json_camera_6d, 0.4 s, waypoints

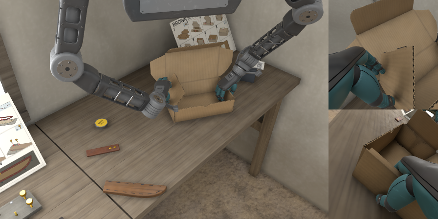R 288 -46 1531, -1 77 64, -90 27 -34, 4, tips 17 40 122, 20 60 124, 4 58 124, -12 56 120. L 17 -65 1420, 18 25 95, -8 97 -24, 58, tips 16 -18 126, 20 -88 128, 4 -94 126, -12 -96 121. Base. Camera 966, 1 -76 -65
{"right": {"position": [0.288, -0.046, 1.531], "rotation": [0.431, 0.583, -0.689, -0.902, 0.269, -0.337], "gripper": 0.004, "thumb": [0.017, 0.040, 0.122], "index": [0.020, 0.060, 0.124], "middle": [0.004, 0.058, 0.124], "ring": [-0.012, 0.056, 0.120]}, "left": {"position": [0.017, -0.065, 1.420], "rotation": [0.980, 0.037, -0.198, -0.085, 0.968, -0.236], "gripper": 0.058, "thumb": [0.016, -0.018, 0.126], "index": [0.020, -0.088, 0.128], "middle": [0.004, -0.094, 0.126], "ring": [-0.012, -0.096, 0.121]}, "base": [0.000, 0.000, 0.000]}

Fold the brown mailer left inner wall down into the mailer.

{"right": {"position": [0.286, -0.041, 1.534], "rotation": [0.431, 0.585, -0.687, -0.902, 0.272, -0.335], "gripper": 0.000, "thumb": [0.017, 0.056, 0.116], "index": [0.020, 0.051, 0.121], "middle": [0.004, 0.054, 0.122], "ring": [-0.012, 0.056, 0.120]}, "left": {"position": [0.027, -0.067, 1.424], "rotation": [0.834, 0.344, -0.431, -0.432, 0.893, -0.123], "gripper": 0.066, "thumb": [0.015, -0.007, 0.124], "index": [0.021, -0.090, 0.125], "middle": [0.004, -0.087, 0.125], "ring": [-0.013, -0.087, 0.121]}, "base": [0.000, 0.000, 0.000]}
